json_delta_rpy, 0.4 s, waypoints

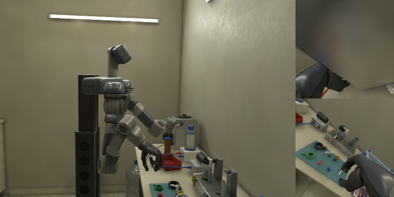R 273 -370 193, 0 0 -100, 99 16 0, 23, tips 15 28 124, 24 66 126, 7 66 125, -10 40 66, -21 40 59. L 428 538 45, 18 6 -98, 32 -95 0, 13, tips 15 -31 125, 24 -58 126, 6 -58 125, -10 -41 66, -22 -39 60. Base. Camera 274 -1431 622, -2 99 -10, 100 3 2

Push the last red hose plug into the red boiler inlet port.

{"right": {"position": {"x": 0.0, "y": -0.1, "z": 0.0}, "thumb": {"thumb_x": 0.0, "thumb_y": 0.1, "thumb_z": 0.0}, "index": {"index_x": 0.0, "index_y": 0.1, "index_z": 0.0}, "middle": {"middle_x": -0.1, "middle_y": -0.2, "middle_z": 0.0}, "little": {"little_x": 0.3, "little_y": 0.0, "little_z": 0.0}}, "left": {"position": {"x": 3.6, "y": -0.3, "z": 1.6}, "grip": 0.00, "thumb": {"thumb_x": 7.9, "thumb_y": -51.6, "thumb_z": -31.2}, "index": {"index_x": -5.1, "index_y": 24.4, "index_z": -13.3}, "middle": {"middle_x": -1.4, "middle_y": 22.2, "middle_z": -14.4}, "ring": {"ring_x": 0.0, "ring_y": 0.0, "ring_z": -3.0}, "little": {"little_x": 1.0, "little_y": 0.0, "little_z": -3.0}}, "base": {"forward": 0.1, "left": 0.0, "turn_left": 0.0}}
